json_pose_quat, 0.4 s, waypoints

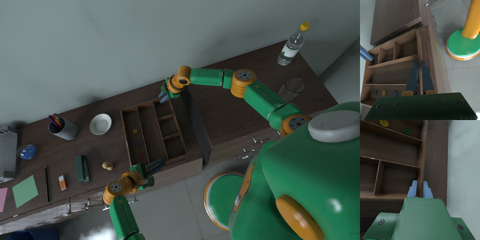R 567 -222 54, 52 18 -84, 68 -68 27, 15. L 418 38 59, -18 -64 -74, -64 65 -41, 8. Camera 232 66 784, 26 -29 -92, -88 -46 -10
{"right": {"position": [0.567, -0.222, 0.054], "rotation": [0.028, 0.872, 0.398, 0.284], "gripper": 0.015}, "left": {"position": [0.418, 0.038, 0.059], "rotation": [0.202, 0.294, -0.886, 0.296], "gripper": 0.008}}

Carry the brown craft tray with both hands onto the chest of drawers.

{"right": {"position": [0.472, -0.337, 0.065], "rotation": [0.037, 0.871, 0.396, 0.288], "gripper": 0.012}, "left": {"position": [0.327, -0.073, 0.069], "rotation": [0.200, 0.286, -0.889, 0.297], "gripper": 0.007}}
